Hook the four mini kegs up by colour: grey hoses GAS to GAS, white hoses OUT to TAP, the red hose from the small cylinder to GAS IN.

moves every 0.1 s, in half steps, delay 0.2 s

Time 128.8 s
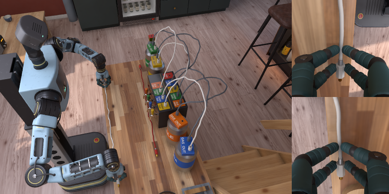C551 R458796355499600502598500520002t518490629i519508629m481513630r481488630e384741338 L424796517500600499402500480002t518510630i519491630m481487630r481513630e369751570

R498486500 L498488502i500531479m500534478
R498472502500502498500 L498472500498498500500
R499448504505504495500 L500448498496494501500
R503428507514508493500 L507430497490490500500e519474514
R518410512523516487500 L529416498483482494500e524466520
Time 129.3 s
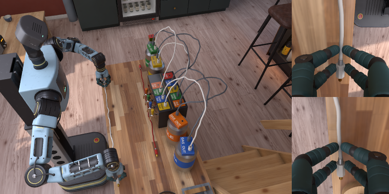C551 R458793355500600502598500520001t518490629i519508629m481513630r481488630e383741338 L424793517500600498402500479002t518510630i519491630m481487630r481513630e370751570

R537398518534522483500 L551410499476474489500
R558390525543526479500e530508502 L576406500469466483500
R574384528551530474500e540504502 L594404500466462478500
R584382530553530470500 L604404500465460474500
R589382531556530469500 L611406497463460472500
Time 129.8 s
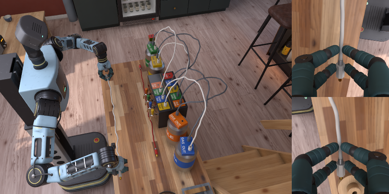C551 R465774359512597521599486506001t518490629i519508629m481513630r481488630e385743339 L434776516508599485407502464002t518510630i519491630m481487630r481513630e374746573

R593386532556530469500 L611410497464458468500
R595390533558528469500 L611414495465458464500
R595398533560528468500 L604420492464454458500e523522476
R593408534564528467500 L595428487463454453500e511536470
R587428535568528468500 L579442482462452449500e491548467
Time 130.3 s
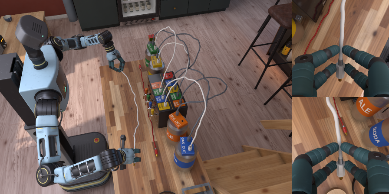C551 R484751366537578550593470477001t518490629i519508629m481513630r481488630e395743339 L457757515534588467422507438002t518510630i519491630m481487630r481513630e382747570

R582446538570526470500 L569456474461452445500
R578464547571524472500 L561468462461450443500
R575476559571524474500 L560476449460452438500
R574484575570522478500 L559482433458454436500
R573486587569520482500 L562486421458456436500
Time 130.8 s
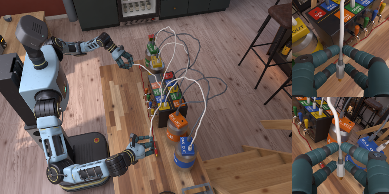C551 R503737374561539569580471447001t518490629i519508629m481513630r481488630e402750345 L474746510573559465451510413002t518510630i519491630m481487630r481513630e381755563

R582484595562516487500 L571488415462462439500
R594484598555512493500 L582490415467468442500
R612482598538504502500 L596494422479480453500
R621486593523498509500 L604498432488490463500
R611492583510496510500 L603504450495498476500
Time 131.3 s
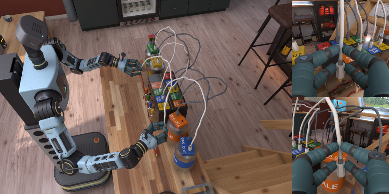C551 R520733391571502571570492429001t518490629i519508629m481513630r481488630e409762360 L491743495596516479479499402002t518510630i519492630m481487630r481513630e379773539

R591504571504498509500 L591510466499500485500e562484458
R565516561 L572520477
R544524552500500502500 L557526482
R526524540 L540524486500502498500
R515518528 L525518489
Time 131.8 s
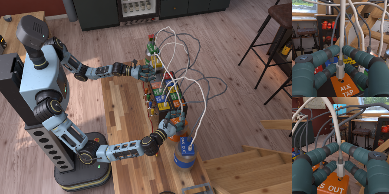C551 R540733406569500572572501431001t518490629i519508629m481513630r481488630e428757370 L510744487598502481481498402002t518510630i519492630m481487630r481513630e389773523

R507510516 L511510494
hold
hold
hold
hold
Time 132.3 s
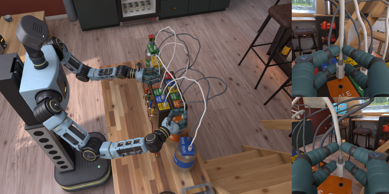C551 R543737410569500572572501431001t518490629i519508629m481513630r481488630e431757374 L515747485598502480480498402002t518510630i519492630m481487630r481513630e393772521

hold
R496504501 L496506501
R494510499500500498500 L494514501500500498500
R494516499 L494520501
R496520501 L496522501
R498526502 L500528502500500500500
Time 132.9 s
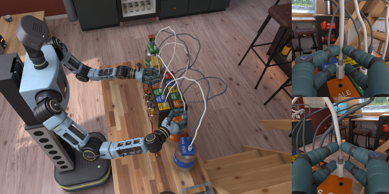C551 R543737410569500572572501431001t518490629i519508629m481513630r481488630e431757374 L515748485598502480480498402002t518510630i519492630m481487630r481513630e392772520

R502532500 L502534502
R506538501500500502500 L506538501499500504500
R508544502499500504500 L510544502m500534479
R514548501 L514542503501500506500
R514548501497500505500 L516544503
